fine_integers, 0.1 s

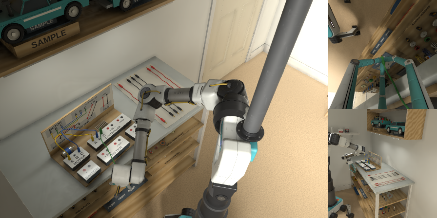R 460 -79 718, 13 -37 -92, 84 -46 30, 6, tips 0 -8 199, 10 6 199, -8 5 199. Base. Camera 180 654 2107, 9 -67 -73, -98 -17 4
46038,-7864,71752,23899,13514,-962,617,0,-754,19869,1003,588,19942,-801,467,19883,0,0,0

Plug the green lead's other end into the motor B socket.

45309,-6492,75839,23306,14527,-799,0,0,398,19438,-721,-380,19255,684,-332,19269,0,-1,-1
